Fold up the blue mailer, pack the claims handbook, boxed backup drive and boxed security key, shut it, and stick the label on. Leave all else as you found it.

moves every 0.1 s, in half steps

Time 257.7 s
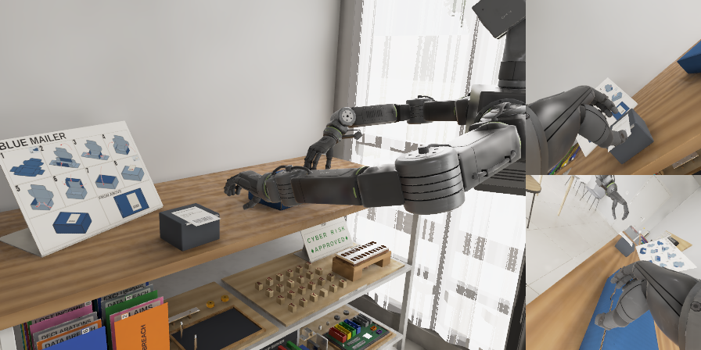C515 R551590597490599491427486433057t513505604i518574605m503574605r490575602l477575592e643543636 L488583500458578547552563442033t513482604i518438605m503436605r489437602l477436592e569545415

L438510450515498515500t500499500i500502500
L467510473510498508500t500495500i500503500m500501500
L486504489506498506500t500503501i500499500m500501500
hold
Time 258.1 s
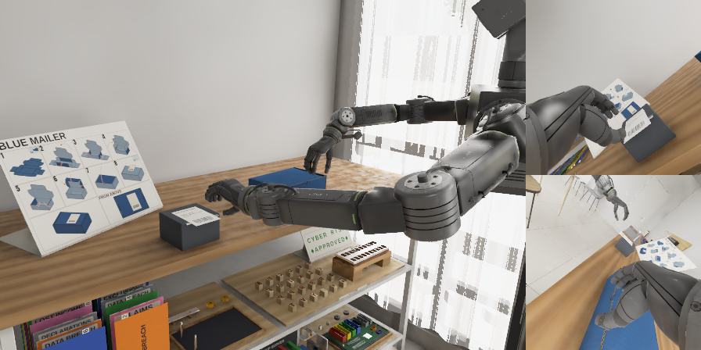C515 R551590597490599491427486433057t513505604i518574605m503574605r490575602l477575592e643543636 L479584494453571552548570447027t513479604i517441605m503438605r489439602l477437592e571555417

hold
hold
hold
hold
L496522510
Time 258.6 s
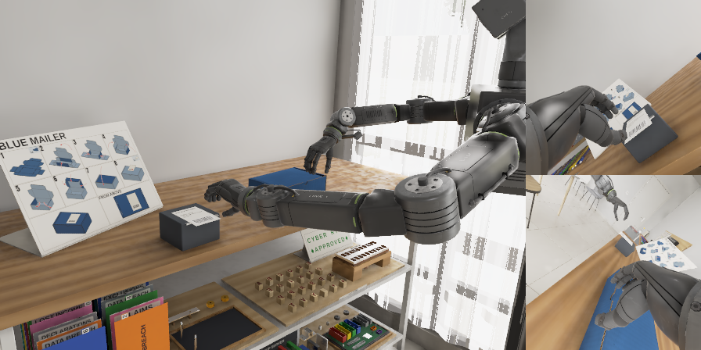C515 R551590597490599491427486433057t513505604i518574605m503574605r490575602l477575592e643543636 L479584494452571552548571448030t513481605i518439605m503439605r489439602l477437592e571556417

L485546519
L475562529
L471562533
L469548537
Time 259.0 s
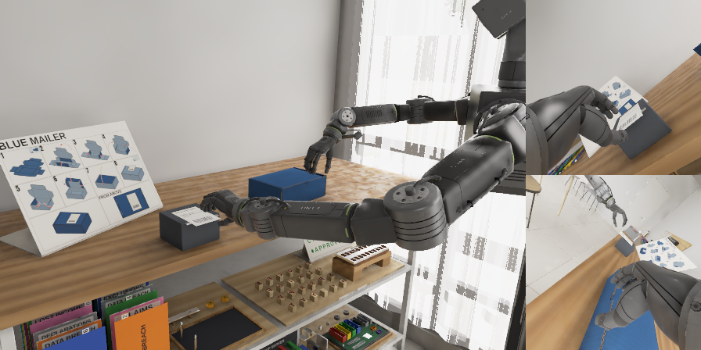C515 R551590597490599491427486433057t513505604i518574605m503574605r490575602l477575592e643543636 L475593498452571552548571448030t513482605i518439605m503439605r489439602l477437592e568562425

L469532537500498500500
L471514535
L475504529
L485500517
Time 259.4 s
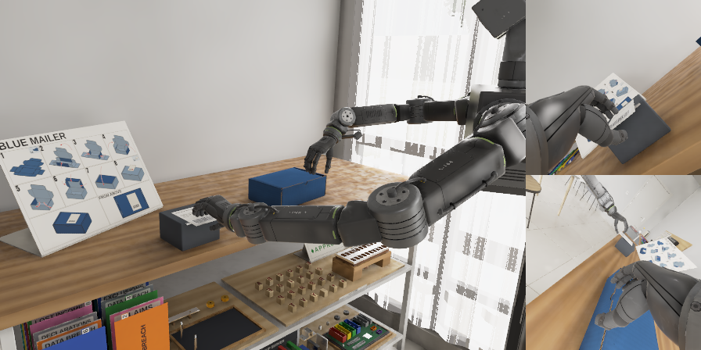C515 R551590598490599491427486433057t513505604i518574605m503574605r490575602l477575592e643543636 L470598504452571552548571448030t513482605i518439605m503439605r489439602l477437592e564565434

L494498508
hold
hold
hold
Lt500494500i500505500m500505500r500505500l500505500
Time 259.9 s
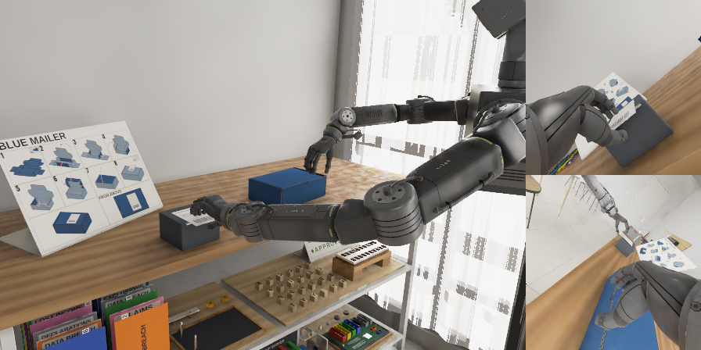C515 R551590597490599491427486433057t513505604i518574605m503574605r490575602l477575592e643543636 L469598505452571552548571448030t513482605i518439605m503439605r489439602l477437592e563565436

hold
Lt500494500i500505500m500505500r500505500l500505500
Lt500495500i500505500m500505500r500505500l500505500
Lt500495500i500505500m500505500r500505500l500505500
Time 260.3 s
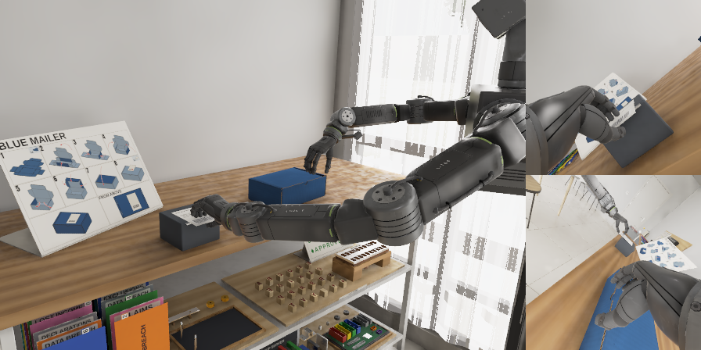C515 R551590598490599491427486433057t513505604i518574605m503574605r490575602l477575592e643543636 L469598505452571552548571448018t513475605i518445605m504445605r489444602l477443592e563565436

Lt500495500i500505500m500505500r500505500l500505500
Lt500495500i500505500m500505500r500505500l500505500
Lt500495500i500505500m500505500r500505500l500505500
Lt500494500i500505500m500505500r500505500l500505500
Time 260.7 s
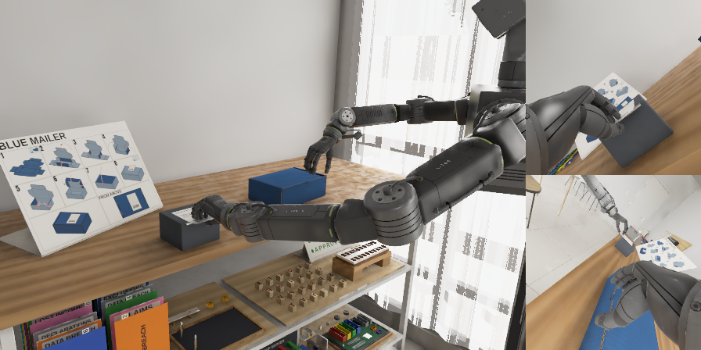C515 R551590598490599491427486433057t513505604i518574605m503574605r490575602l477575592e643543636 L469598505452571552548571448006t513470605i518451606m504451605r489451602l476449592e563565436

Lt500494500i500504500m500501500r500505500l501506500
Lt500494498i500503499m500502499r500505500
Lt501489495i500506497m500504497
Lt502485493i499509496m500505497r501503499
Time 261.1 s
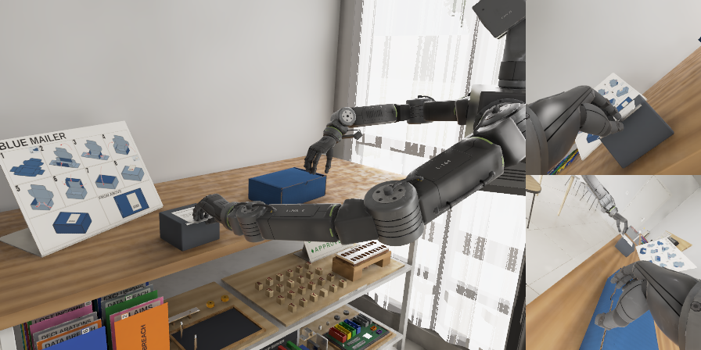C515 R551589597490599491427486433057t513505604i518574605m503574605r490575602l477575592e643543636 L469597505452570552548571448002t513467605i518452606m503452605r489454603l477455592e563565436

Lr501504498l500501500
Lt501488495m500505498r501505498l500501500
Lt501490496i500509497m500506498
L504500498
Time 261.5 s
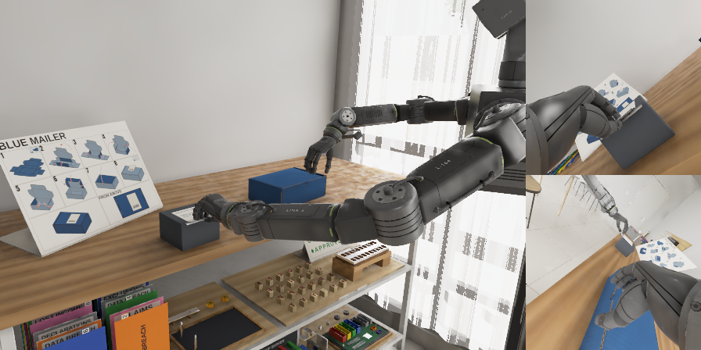C515 R551590598490599491427486433057t513505604i518574605m503574605r490575602l477575592e643543636 L469597505451570552548571448000t513464603i518453605m503452605r489454603l477456592e563565436

L508492492
L513482486
L519472481
L523458475502500500500
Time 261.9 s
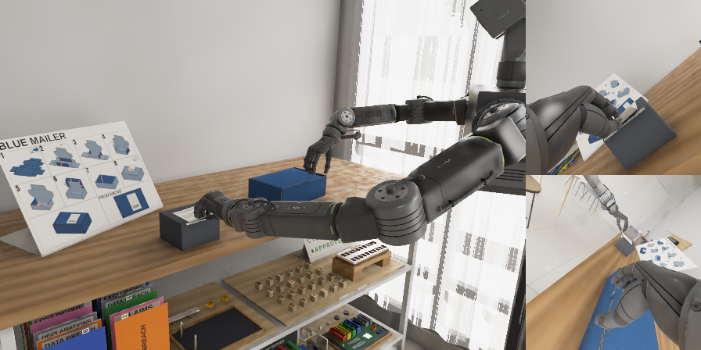C515 R551590598490599491427486433057t513505604i518574605m503574605r490575602l477575592e643543636 L470594503452571552548571448000t513464603i518454605m503455604r490457602l477456592e564563433

L525450475506500504500m501502499l500501500
L523444477510500508500r500501500
L523438477515500515500
L525424477521502521500t501491497m500503499e533530473
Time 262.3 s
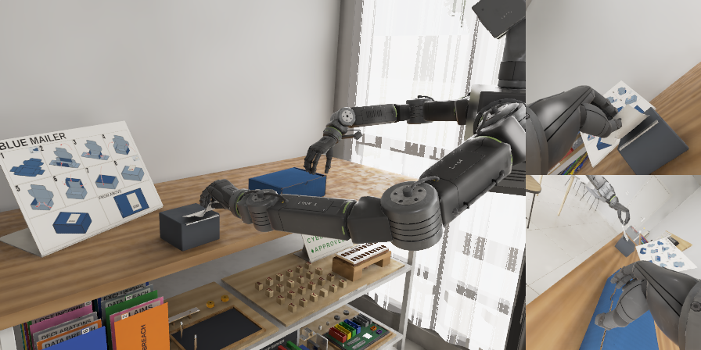C515 R551590597490599491427486433057t513505604i518574605m503574605r490575602l477575592e643543636 L474584499448564556544577453000t513463603i518455605m504454604r490459602l477457592e568562425

L525410477527502525500e535542483
L521414481527500525500e528540493
L513436486519500519500e518530501
L506464492512500512500e508518504
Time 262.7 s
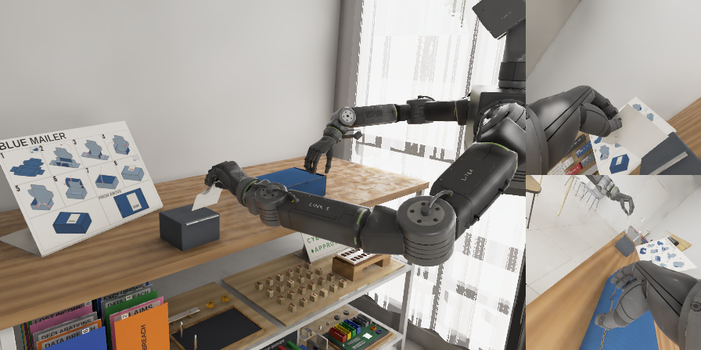C515 R551589597490599491427486433057t513505604i518574605m503574605r490575602l477575592e643543636 L477571497441549564534587464000t513463603i518455605m503454605r490459602l477457592e573568422

Lt501490496i499508496m500504498r500501500e502510506
L502492498
hold
hold
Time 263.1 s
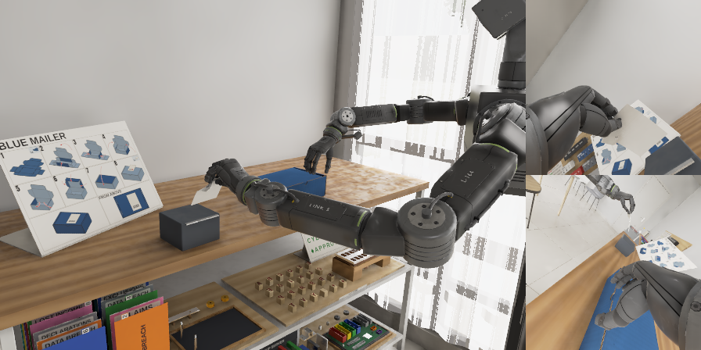C515 R551590597490599491427486433057t513505604i518574605m503574605r490575602l477575592e643543636 L477569496440547565532588465000t513463603i518455605m503455604r490459602l477457592e574569423

hold
R500486540502506498500t500503500i500498500m500499500r500497500l500498500 L519472533502498500500
R499472580504514494500t500508500i500496500m500498500r500494500l500496500 L535446567
R498462612506520492500t500505500i500495500m500495500r500496500l500497500 L550430598502496502500
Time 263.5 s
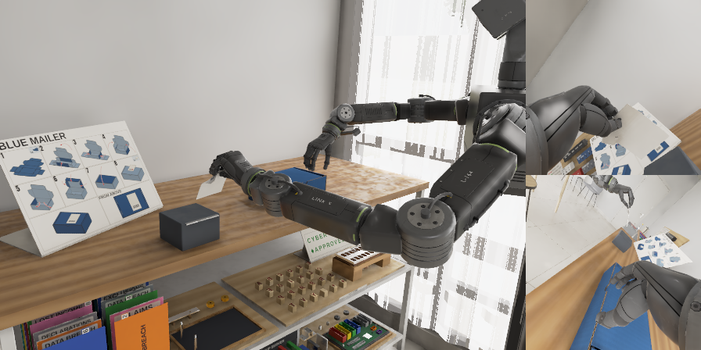C515 R551587606492599493423489437050t513509604i518572605m503572605r490571602l478570593e644542636 L480564503439547564532588466000t513463603i518455605m503455604r490459602l477457592e573569423

R499460618506522492500i500498500m500499500r500495500l499497499 L558434608
R499462620506522492500t500507500i500496500m500497500r500496500l499498498 L560446614502496502500
R497464620506520490500t500504500i500495500m500496500r500495500l499502498 L562456616
R497468620506520490500t500504500i500495500m500495500r500495500l500499499e482476497 L561464618502496502500
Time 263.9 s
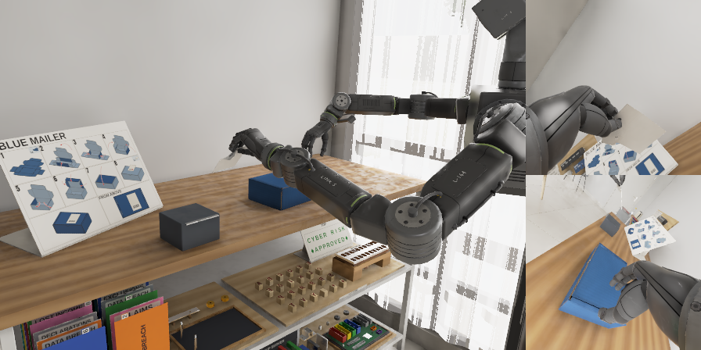C515 R551581627496600497416495446040t513514604i518567605m503568605r490566602l477569592e645540637 L490555523437546563532589468000t513463603i518455605m503455604r490459602l477457592e570570429

R498474614506520490500t500503500i500495500m500495500r500496500l500497500 L563472621
R499486588506516494500i500496500m500495500l500495500 L563478621502496502500e481534587
R500496556506510496500t500504500i500498500m500499500 L565484621e484534595
R501502524504506498500t500501500i500498500m500498500 L565492621502496502500e492538604
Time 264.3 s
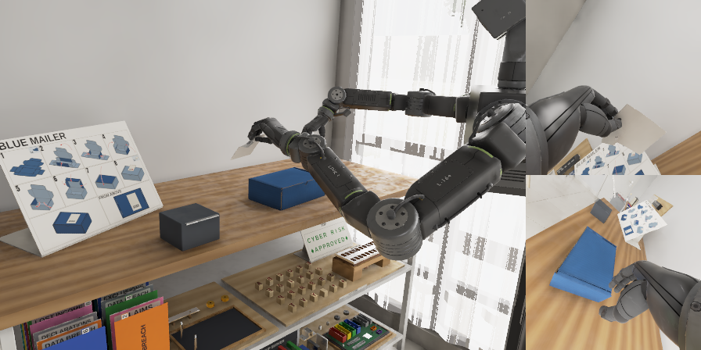C515 R551579641500600499411500454033t513517604i518563605m503564605r490563602l477564592e642537636 L501552544436545562533589469000t513463603i518455605m503455604r490459602l477457592e567576443

Rt500503500i500498500 L565498621e502540612
Rt500499500i500499500m500498500 L563506621502496502500e511542619
L563514621504496502500e521540621
L563522621e531538621
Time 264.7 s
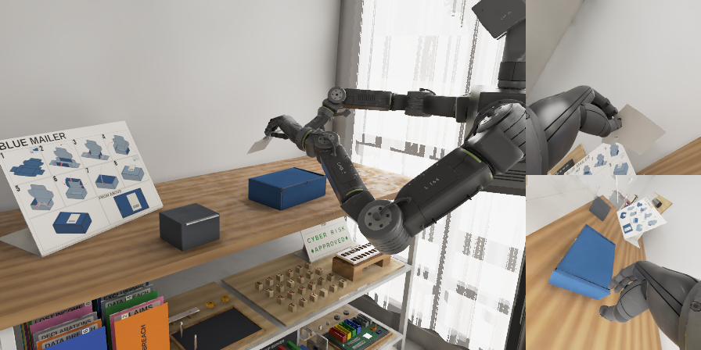C515 R551579642500600500411500455032t513517604i518561605m503562605r490563602l477564592e642537636 L512553565434544561532590471000t513463603i518455605m503455604r490459602l477457592e569583462

R500498498 L561528618502496502500e541536620
L562534616502496502500e553532618
L560540614e562526614
L560548612502496502500e556514604
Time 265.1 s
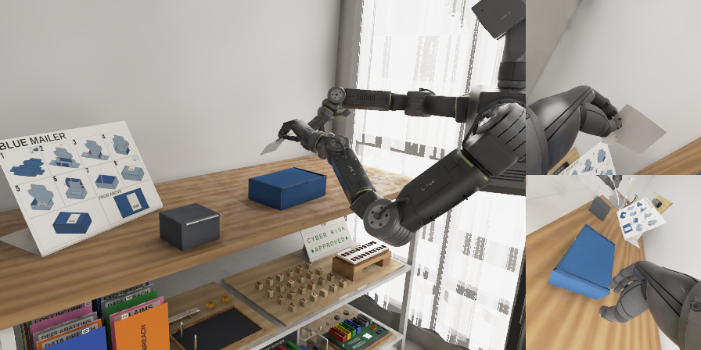C515 R550579642500600500411500455032t513517604i518562605m503562605r490563602l477564592e642537636 L522560586432542560532591472000t513463603i518455605m503455604r490459602l477457592e577589483

L560556608e539496590
L558564604502496502500t501491497r500501499e517480577
L554568598e503466568
L541560574e496464556
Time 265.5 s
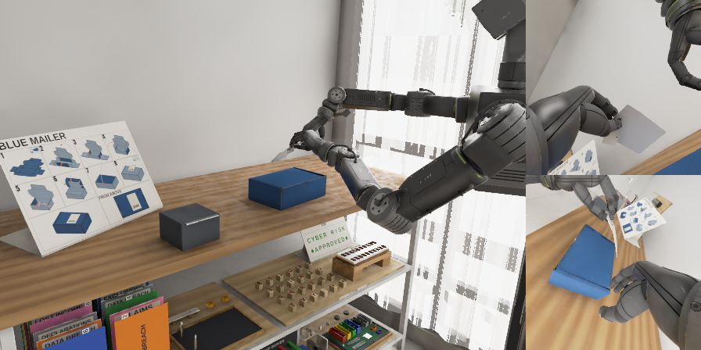C515 R550579642500600500411500455032t513517604i518562605m503562605r490563602l477564592e642537636 L532571605430541559532591474000t513463604i518455604m503455604r490460601l477457592e582587497

R502498498 L526546547e495470538
L513526521500500500500e495480522
L506512506e498490510
Le498494506
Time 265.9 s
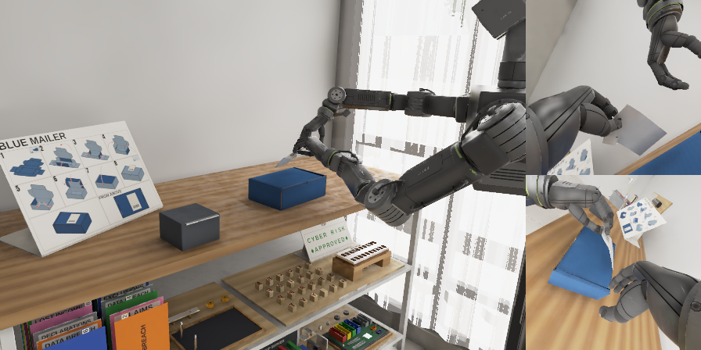C515 R550579642500600500411500455032t513517604i518562605m503562605r490563602l477564592e642537636 L534576609430541558531591474000t513463604i518455604m503455604r490460601l477457592e582583502

hold
hold
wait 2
R500496494 L500498494
hold
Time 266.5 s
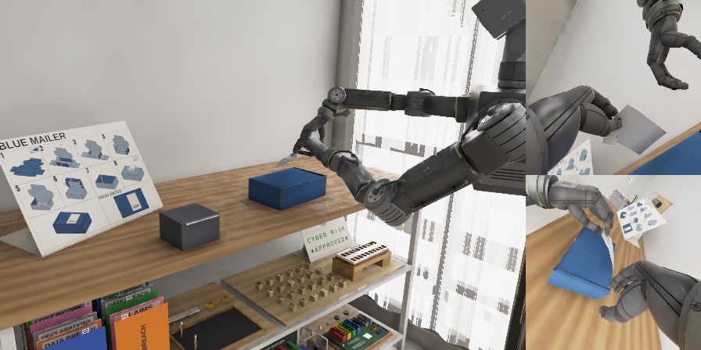C515 R550579642500600500411500455032t513517604i518562605m503562605r490563602l477564592e642537636 L534576609430541558532591474000t513463604i518455604m503455604r490460601l477457592e582583502

hold
hold
hold
L502518494500498500500e496496500
R500498496 L504536492e492496498
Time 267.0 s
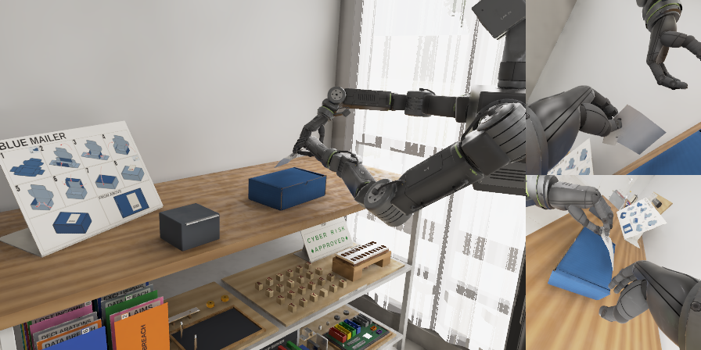C515 R550579642500600500411500455032t513517604i518562605m503562605r490563602l477564592e642536636 L534577609430541558532591474000t513463604i518455604m503455604r490460601l477457592e581583501

R494498490 L508546488e490496496
R485498479 L511546486500498500500e488494494
R468500461 L515542485e488494494
R452502444 L517540485e488494494
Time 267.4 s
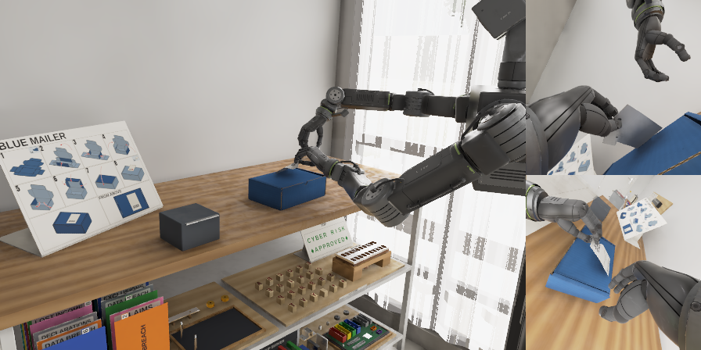C515 R548579639500600500411500455032t513517604i518562605m503562605r490563602l477564592e640537636 L536585607429541557532591475000t513463604i518455604m503455604r490460601l477457592e580582500

R443504434 L517538485e488492496
R439508432 L515536487500500500500e490492498
R439516432 L512532488e496496500
R443524434 L510532490
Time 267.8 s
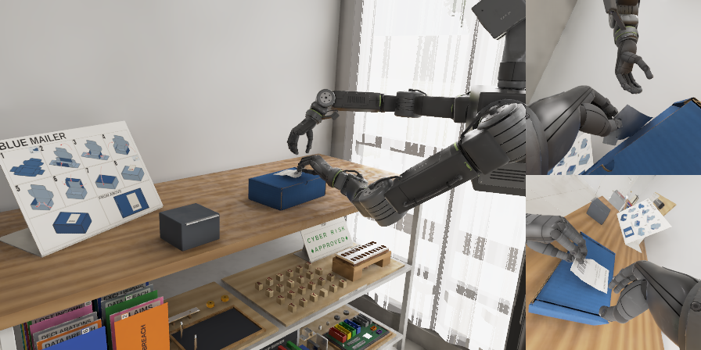C515 R537581628501600500411500455032t513517604i518562605m503562605r490563602l477564592e630537632 L538591605429540557532591475000t513463604i518455604m503455604r490460601l477457592e578582499

R446536438 L506522492
R452546446 L504514494
R466554461
R481556475
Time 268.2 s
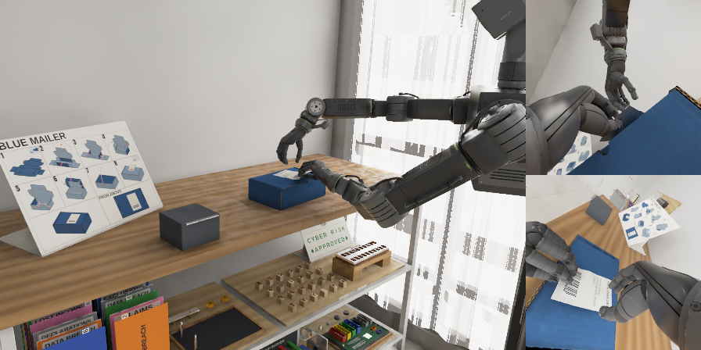C515 R528588619501600500411501455032t513517604i518562605m503562605r490563602l477564592e621541626 L539595604429541557532591475000t513464604i518455604m503455604r490459601l477457592e579582499

R492546488
R498536494
R500528496
R502524496
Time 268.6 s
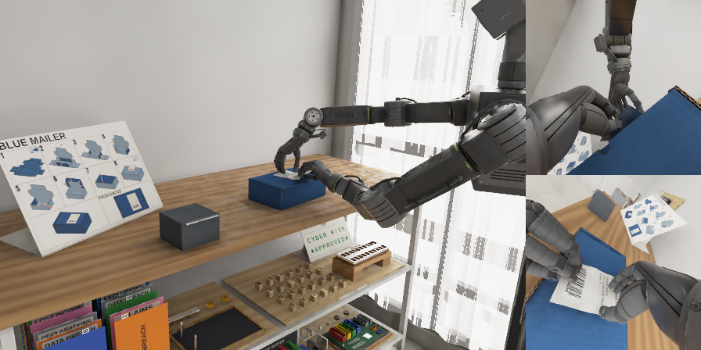C515 R527596618500600500411500455032t513517604i518562605m503562605r490563602l477564592e620544625 L539595604429541557532591474000t513464604i518455604m503455604r490459601l477457592e579582499

R502518496 Lt500490496r500502499l500501500
hold
hold
Rm500501501 Lt499489495i499506498r501503498
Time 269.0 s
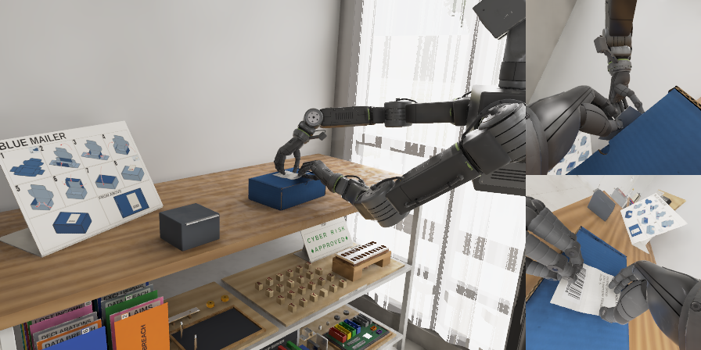C515 R527596618500600500411500455033t512516604i518562605m503561605r490563602l477564592e620545624 L539595604429541557532591474000t513465604i518456604m503456604r489459602l477458592e579582499

Rm500502501 Lr501504498
Rt500502501
Lr501503498
Lt500491497i500504499m500501500r501502499
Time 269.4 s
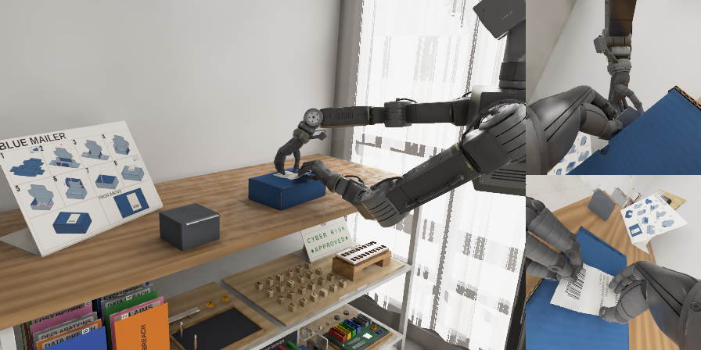C515 R527596618500600500411500455033t512516604i518562605m503561605r490563602l477564592e619545624 L539595604429541557532591474000t513466604i517457604m503456604r489459601l477458592e579582499

L500496498t500497499i500501500r500501500
Rt501502500m500503501 L500492500t500500499i500499500m500499500r499500500l500499500
L498490500t500501500i500498500m500498500r500499500l500498500
L498490500t500498500i500499500m500500499r500501499l499500500e492490502
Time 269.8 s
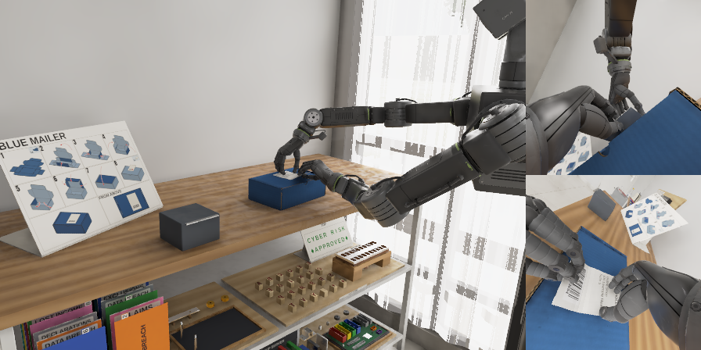C515 R527596618500600500411500455032t512516605i518562605m503561605r490563602l477564592e619545624 L539594604429541557532591474000t513468604i517456604m503455604r489458602l477457592e579582499

Rm501503502 L498492500t500498500i500499500m500499500r501500500l500499500e492490502
L498492500t500501499i500496500m500497500r500497500l500497500e492490502
Lt500506499i500494500m500494501r500493500l500491500
Rm500504502 L500496498t500506499i501494501m500494501r500491500
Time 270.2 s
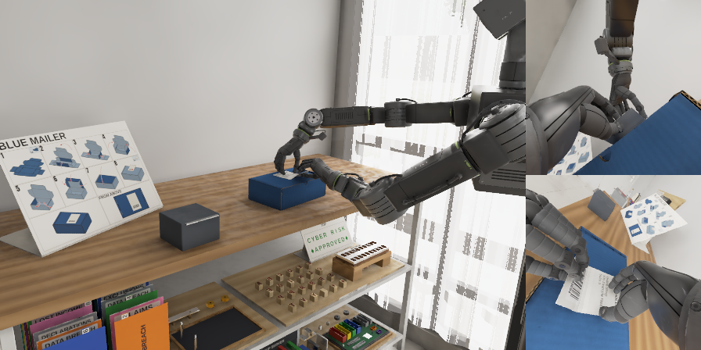C515 R527596618500600500411500455032t513516605i518562605m504561605r490563602l477564592e620545624 L538593605429541557532591475006t513471605i517452604m503452604r489455602l477454592e577581499

L506498494t500505499i501495501m500495501r500492500
L510498490t500503499l500495500
Rt501503500 L515496487
Ri500501501m500505502 L519494485t499498499
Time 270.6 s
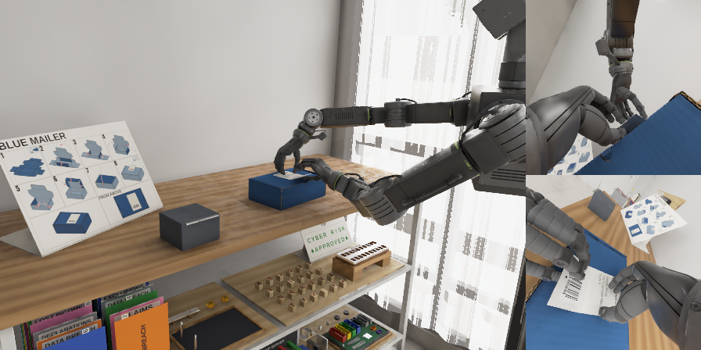C515 R527596618500600500411500455033t513516605i518561605m504560605r490563602l477564592e620545624 L539593604429541557532591475019t513479605i518448605m503448605r489447602l476446592e577581498

L521494483t499496499
L525494481i500499500m500499500l500499500
Rt498504499m499506502 L533492473t499495499
Ri499503500 L537490465t500496499i500498500m500498500r500498500l500498500
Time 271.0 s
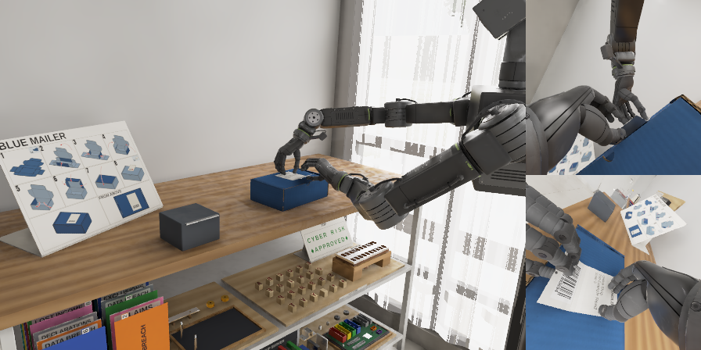C515 R527596617499600499411499455030t514518605i518560606m504561605r490563602l477564592e620545624 L542592601429540557531591475019t512479605i518447605m503447605r489447602l476445592e577583495

Rm499506502 L522486453498502496500
Rt498500500i499505500 L498480440494504494500t500497498i500497500m500497500r500496500l500497500
Rt497499500m499506502 L471476429490506490500t499497498e457488420
R502516500t497498501 L445478426488506488500t499502500i500497500m500497500r500497500l500497500e449474416
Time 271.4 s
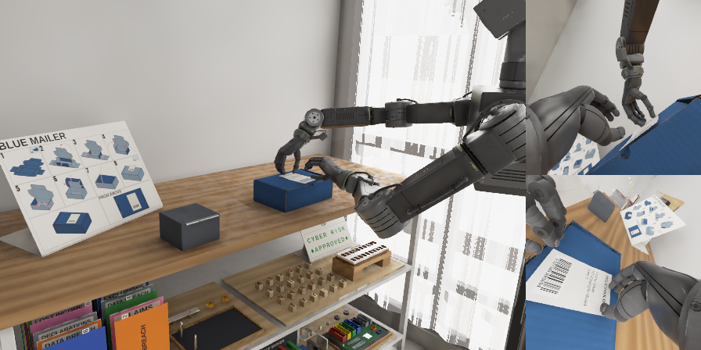C515 R527596618499600500411499455028t514521604i517561605m503563605r490563602l477564592e620545624 L543590592431544557534590472019t513476603i518444605m503444605r489443602l476442592e573584485

Rt497496501i500504501 L431478427489508486500t500504501i500497500m500497500r500497500l500497500e449464414
L427478425489508486500t500505501i500497500m500497500r500497500l501497500e453460414
Rt497495501 L427476425489508486500t500504501i500497500m500497500r500497500l501497500e457456416
Rt497494501 L429476425488506488500e463452419
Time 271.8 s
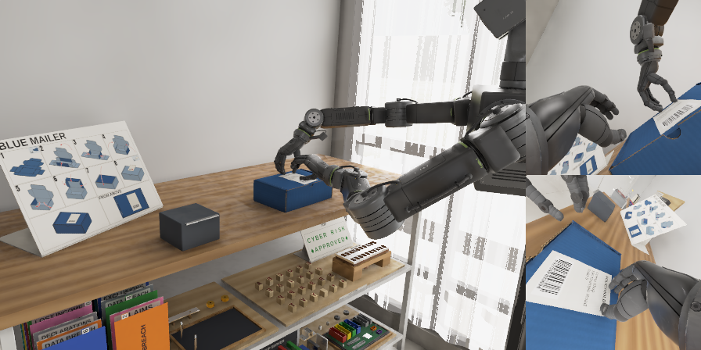C515 R527596618499600500411499455028t513521604i517561605m503562605r490563602l477564592e620545624 L531586579438554557540584464027t512480604i518441605m503441605r489440602l477439592e564577470

Rt497493501 L429476427488506488500t500503500i500497500m500497500r500497500l500497500
Ri501505500 L431476429488506488500
Rt496492500m500505502 L444482444490506490500t500503500i500497500m500497500r500498500l500497500
Rt496491500 L460486460492504492500
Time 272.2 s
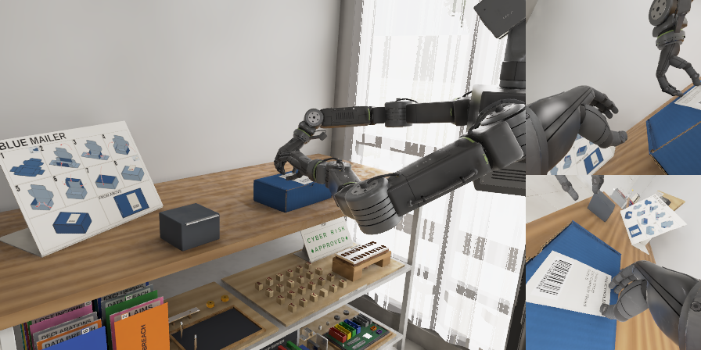C515 R527596617499600500411499455030t513520604i518563605m503562605r490563602l477564592e620545624 L520582567444562555544579457033t512483604i518438605m503438605r489437602l477436592e559569458

Ri500503501 L479492479l500499500
Rt497492500
Rt498494501 L498500498
Rt501503500i500499500m500501501
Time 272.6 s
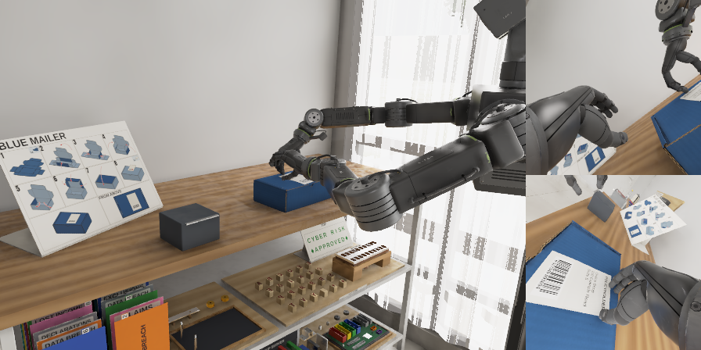C515 R527596618499600500411499455038t510512604i518564605m503562605r490563602l477564592e620545624 L517581565446564555545577455036t512485605i518437605m503436605r489437602l477435592e558567455

Rt503513498i499495499m500498499
Rt503520497i499492499m500496499
Rm500496499r500495500l500495500
Rt503518497 L500502504
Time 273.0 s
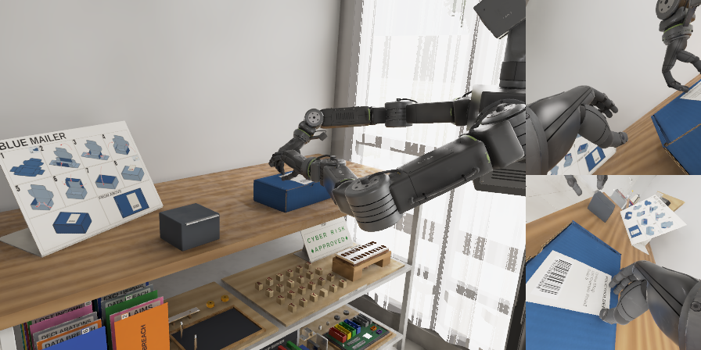C515 R527596618499600499411499455034t510514604i518564605m503559604r490562602l477563592e620545624 L517581565446564555545577455036t512485605i518437605m503436605r489437602l477435592e559567455

Rt503516497 L498504506
Rt503513498i500493499m500501500r500498500
Rt502509499i500495500
Rt502507499i500496500m500502501
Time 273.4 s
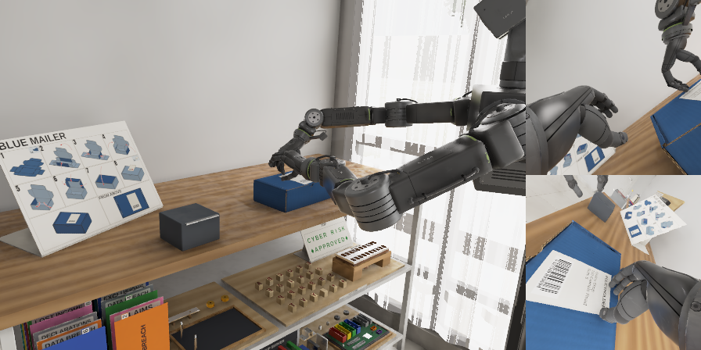C515 R527596618499600499411499455034t511515605i518564605m503559604r490557602l477559592e620545624 L517582565446564555545577455036t512485605i518437605m503436605r489437602l477435592e559567456

Rt502506499i499497500
Rt502505500i499498500m500502501
Rt502503500i499499500
R502512500t502505500
R504510496i500498500 L500500500
R513510486t502506499m500501500
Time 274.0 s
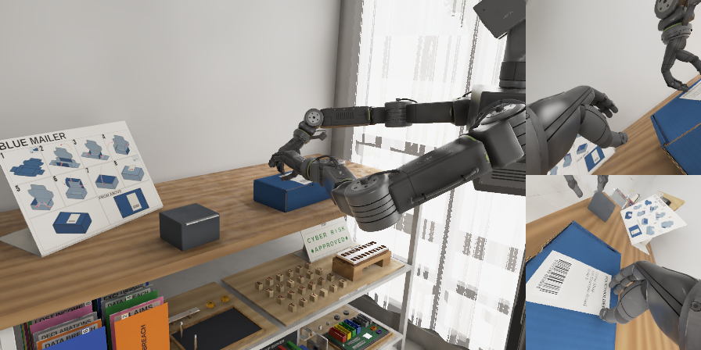C515 R527596618499600500411499455035t510514605i518563605m503560605r490557602l477559592e620545624 L517582565446564555545577455036t512485605i518437605m503436605r489437602l477435592e559567456

R523510475500502500500
R529510465500504500500
R534508461500504498500
R534508461500504498500t504505500e523490517
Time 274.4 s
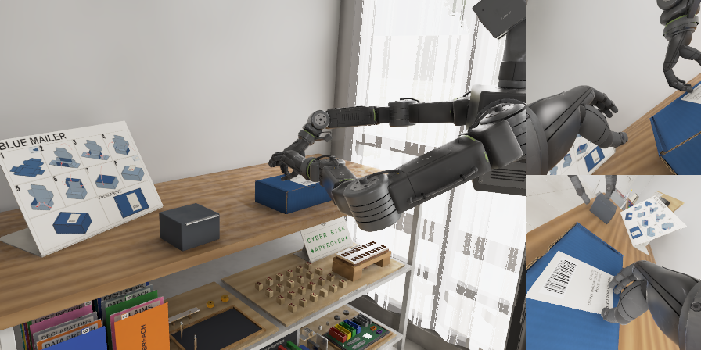C515 R531596613499600500410499457033t509517604i518563605m503561605r490557602l477559592e625544628 L517582565446564555545577455036t512485605i518437605m503436605r489437602l477435592e559567455

R529508465500504498500t504505500i500498500m500499500
R521508477
hold
Rt503503500
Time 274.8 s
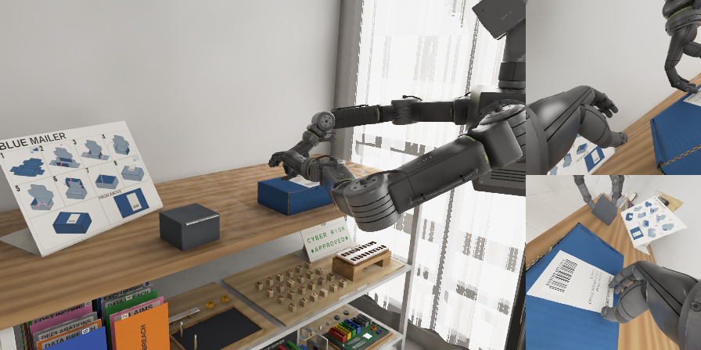C515 R533596609498600500409498458032t510518604i517563605m503561605r490557602l477559592e628543630 L517582565446564554545577455036t512485605i518437605m503436605r489437602l477435592e558567455

Rt503501500i500499500m501499500
hold
R506504494t503500500
R506494494m501500500
R508486488500502498500
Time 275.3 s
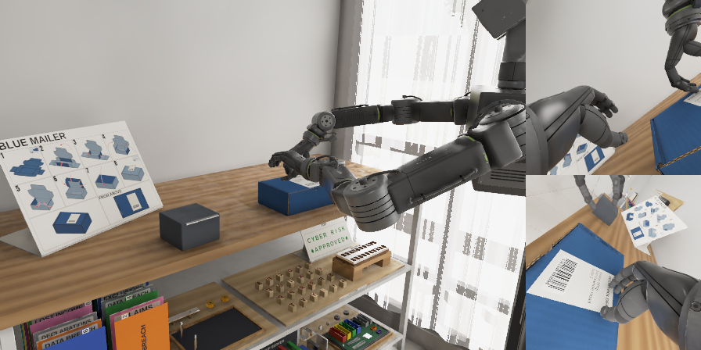C515 R534596609499600500409499458032t512517604i518562605m503562605r490557602l477559592e628542630 L517582565446564554545577455036t512485605i518437605m503436605r489437602l477435592e559567455

R513486466500508498500
R520492449500514500500t501499500r500505500l500505500
R518510457500512500500
R511520476
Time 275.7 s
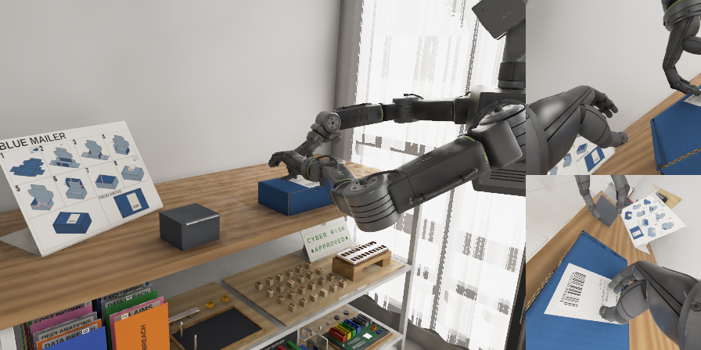C515 R536596602499600500407499464032t513517604i518562605m504562605r490561602l477563592e629541631 L517582565446564555545577455036t512485605i518437605m503436605r489437602l477435592e558567455

R502518492
R502506498
R502496498m500501501
R508486492t500501501m500502501
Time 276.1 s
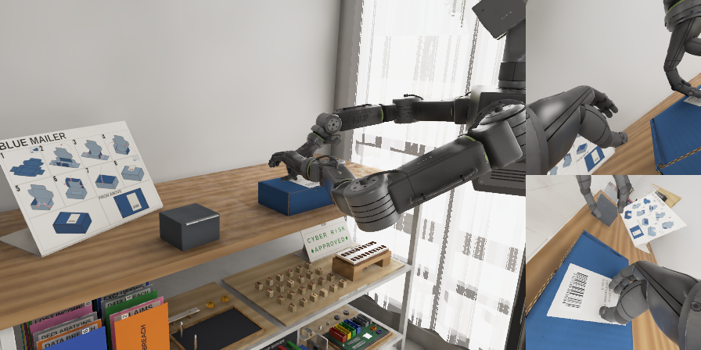C515 R536596602499600500406499465033t513516604i517562605m504561605r490562602l477564592e629541631 L517582565446564554545577455036t512485605i518437605m503436605r489437602l477435592e559567455

R525486473
R540492460
R533510465
R519520483m500499500
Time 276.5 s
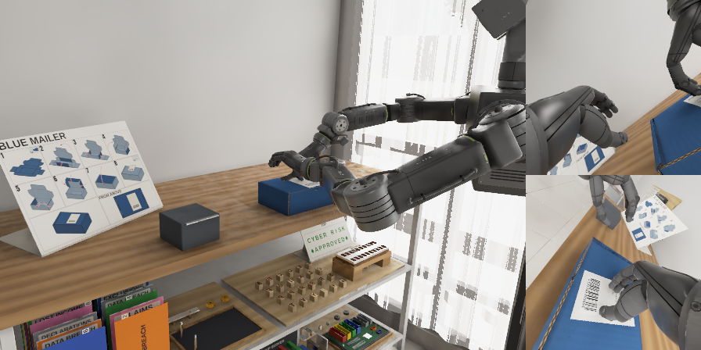C515 R541596597499600500406499465032t513517605i517562605m504563605r490562602l477564592e632541632 L517582565446564555545577455036t512485605i518437605m503436605r489437602l477435592e558567455

R506518494
R502508498
R502496498t500500499
R508488492
R527486473e510484506
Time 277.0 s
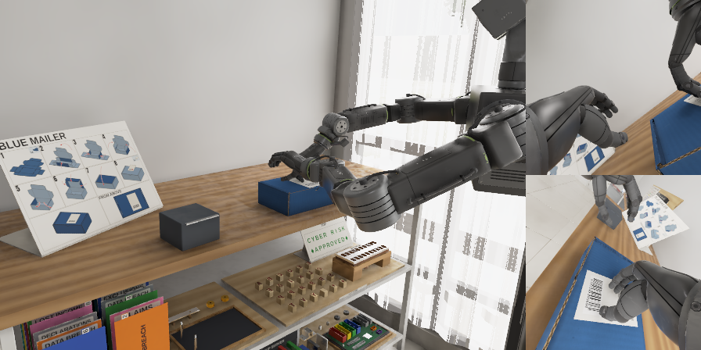C515 R542596596500600500406500465032t512517604i517562605m504562605r490562602l477564592e632541632 L517582565446564554545577455036t512485605i518437605m503436605r489437602l477435592e559567455

R542492460e516488509
R535508465
R521520481
R506520492
